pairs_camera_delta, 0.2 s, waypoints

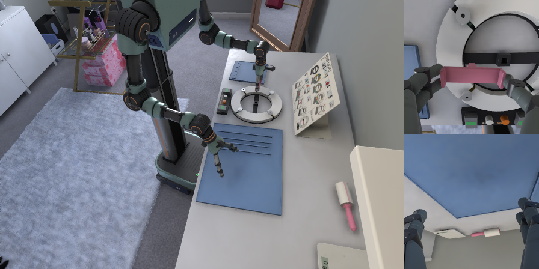R 120 123 1164, 55 71 45, 47 -70 53, 126, tips 0 -75 146, 12 74 147, -12 74 147. L 341 -308 1533, 8 63 77, -29 76 -59, 83, tips 0 52 146, 12 -48 147, -12 -48 146. Base. Camera 1121, -8 -63 -77

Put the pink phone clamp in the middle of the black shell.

R: position x=+0 y=-1 z=+0 rotation rx=+0.5 ry=+0.1 rz=+0.0 thumb thumb_x=+0 thumb_y=+0 thumb_z=+0 index index_x=+0 index_y=+0 index_z=+0 middle middle_x=+0 middle_y=+0 middle_z=+0 | L: position x=-16 y=+53 z=-42 rotation rx=-0.3 ry=-2.3 rz=-2.9 grip=-14 thumb thumb_x=+0 thumb_y=-18 thumb_z=-1 index index_x=+0 index_y=+13 index_z=+0 middle middle_x=+0 middle_y=+16 middle_z=-1 | base forward=+0 left=-1 turn_left=+0.0
